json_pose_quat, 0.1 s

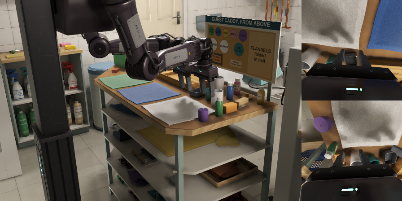R 540 -77 84, 16 0 -99, 0 100 0, 46. L 550 101 61, 18 0 -98, 0 100 0, 45. Base. Camera -284 -1102 528, 44 83 -34, 87 -48 -4
{"right": {"position": [0.540, -0.077, 0.084], "rotation": [0.082, 0.000, 0.997, 0.001], "gripper": 0.046}, "left": {"position": [0.550, 0.101, 0.061], "rotation": [0.091, -0.002, 0.996, 0.000], "gripper": 0.045}, "base": [0.000, 0.000, 0.000]}

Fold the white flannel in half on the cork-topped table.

{"right": {"position": [0.543, -0.077, 0.063], "rotation": [0.078, 0.000, 0.997, 0.003]}, "left": {"position": [0.551, 0.100, 0.050], "rotation": [0.085, -0.002, 0.996, 0.001]}}
